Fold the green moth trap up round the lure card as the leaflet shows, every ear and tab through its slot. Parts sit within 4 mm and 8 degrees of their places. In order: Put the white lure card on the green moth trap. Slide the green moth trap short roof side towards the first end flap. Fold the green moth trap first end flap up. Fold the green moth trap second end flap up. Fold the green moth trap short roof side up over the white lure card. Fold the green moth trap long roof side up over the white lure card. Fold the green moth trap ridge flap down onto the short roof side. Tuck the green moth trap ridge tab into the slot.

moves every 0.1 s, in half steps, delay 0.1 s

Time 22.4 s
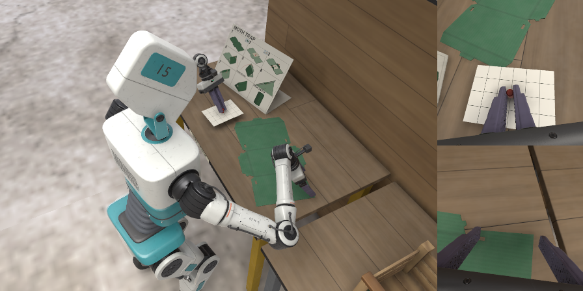C549 R589811469551585511521500402114e550772389 L505810571539583460429500430013e417774563

R451492521500468502481 L543498447500508500500
R445500522500464502500 L543498447500508500500
R443500522500464500490 L542496449500508498500
R443502522500464500500 L542498449500508498500
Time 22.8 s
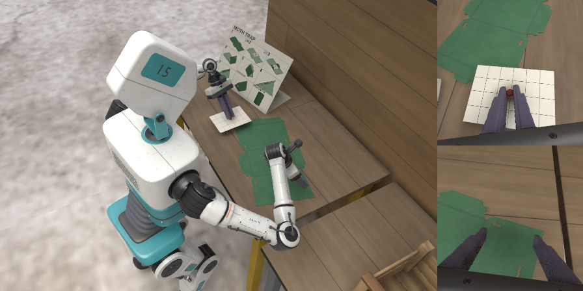C549 R578809474547585523544500410081e549772386 L515809559536583458424500435013e425775560

R443500524500466502489 L542498449500508500500e542506483
R443500524500466502500 L542498449500508500500e544506482
R443500524500464502491 L540498449500508500500
R443502520500464502500 L540498449500508500500
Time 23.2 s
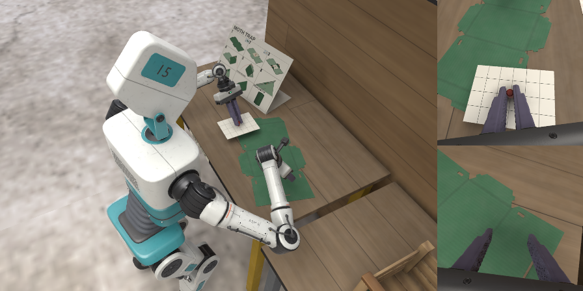C549 R565809479539586534566499425060e549772385 L524809548533583456420500440013e434776557

R443502520500464500490 L543496447500508500500
R443500522500464500500 L543498447500508498500
R443500522500464502490 L542498449500508498500
R441500521500464502500 L540498449498506500500
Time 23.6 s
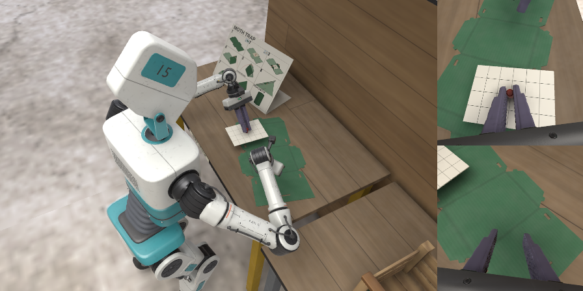C549 R553809484528586543584499446041e549772384 L533809536531583454417500445013e443774553

R441500520500466500490 L540498449500508500500
R441500520500464500500 L542496449500508500500
R441500520500464502490 L542498449500508500500
R441500520500464502500 L542498449500508498500
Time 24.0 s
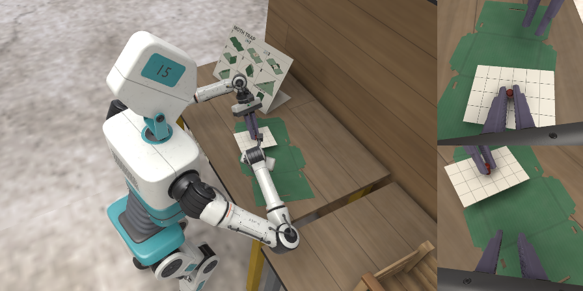C549 R540809488516586548596499471021e549773387 L542808525527583452413500450013e453772547

R439500519500464500490 L540498449500508498500e545488464
R440500517500464500500 L542496449500508500500e546484460
R442500518500466502491 L543498447500508500500
R442502518498466502500 L542498449500506498500
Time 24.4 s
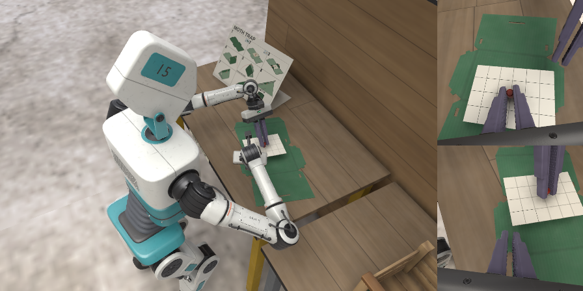C549 R526809493502586551600499498000e549774392 L551808513524583450410500456013e463768538

R444500516500466500500 L537498452500506498500
R466500510500480500500 L522498472
L508498491
L502500500500500500500
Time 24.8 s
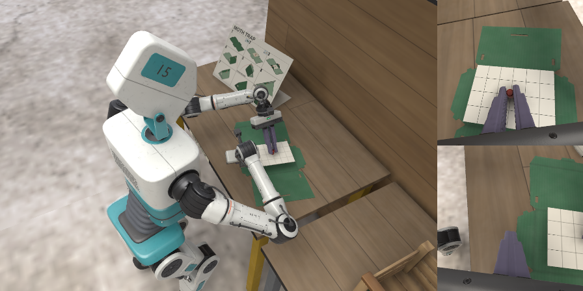C549 R517809495492587549599500516000e549774396 L558807505523583449409500459013e468764533

hold
hold
hold
hold
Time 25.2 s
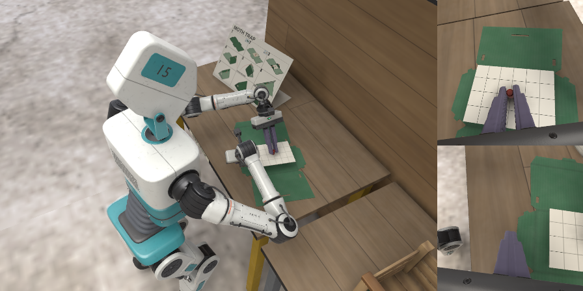C549 R517809495492587549599500516000e549774396 L558807505523583449409500459013e468764533

L498498502
R500500500500498500500
hold
R500500500500500500500
hold
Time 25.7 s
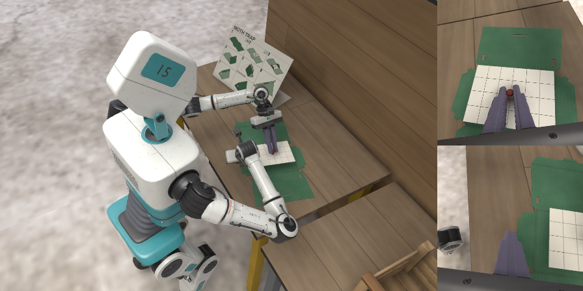C549 R517809495492587549599500517000e549774396 L557807505523583449409500459013e468764534

hold
L500526498
L500548498500500500504
L500548498
L500532498
